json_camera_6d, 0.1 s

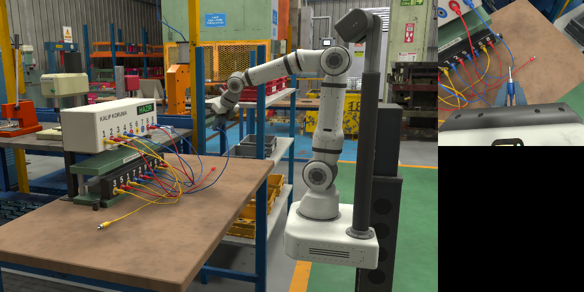R -10 -78 1615, -36 74 57, 74 -15 66, 14. Base. Camera 1381, -1 -98 -22
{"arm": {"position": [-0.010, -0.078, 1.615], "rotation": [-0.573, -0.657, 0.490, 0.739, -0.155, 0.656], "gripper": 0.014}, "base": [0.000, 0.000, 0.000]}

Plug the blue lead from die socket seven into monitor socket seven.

{"arm": {"position": [-0.064, -0.086, 1.614], "rotation": [-0.649, -0.638, 0.413, 0.643, -0.170, 0.747], "gripper": 0.000}, "base": [0.000, 0.000, 0.000]}
